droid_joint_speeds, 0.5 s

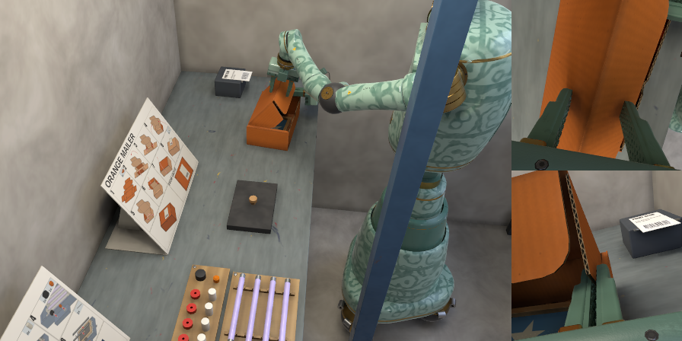R joints 1 -1 -7 91 -17 -3 18, 550 -180 908, 99 10 -8, 10 -99 0, 3. L joints 65 -9 -55 58 76 -114 4, 551 -59 985, 17 -9 -98, -98 -10 -16, 50. Torso joints 398. Base. Camera 162 1423 1968, 23 -71 -67, -95 -31 1

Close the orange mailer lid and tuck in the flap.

[0.00, 0.00, 0.00, 0.00, 0.00, 0.00, 0.00, 1.00, -0.10, 0.10, -0.17, 0.25, -0.41, 0.29, 0.00, 0.69, 0.000, 0.000, 0.000, 0.000]
